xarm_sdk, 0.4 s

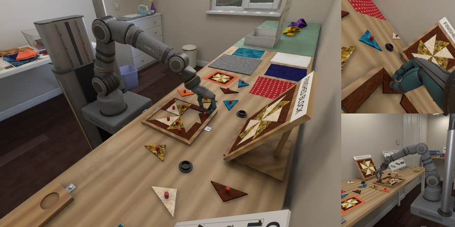R 556 96 41, 4 -1 -100, 99 13 4, 9, tips 13 27 104, 18 45 104, 3 52 106. Base. Camera 782 -443 462, -48 64 -60, 82 57 -5
arm.set_servo_cartesian([555.9, 95.6, 41.3, 177.9, 1.0, 97.6])
arm.set_gripper_position(98)
arm.move_thumb(13.1, 26.9, 104.3)
arm.move_index(17.6, 45.4, 104.4)
arm.move_middle(3.2, 52.2, 105.6)
base.move(0.0, 0.0, 0.0)

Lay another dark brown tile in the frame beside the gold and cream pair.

arm.set_servo_cartesian([557.2, 175.3, 68.4, 178.4, 0.7, 101.2])
arm.set_gripper_position(249)
arm.move_thumb(13.1, 20.9, 104.3)
arm.move_index(17.7, 57.4, 105.4)
arm.move_middle(3.2, 58.2, 105.6)
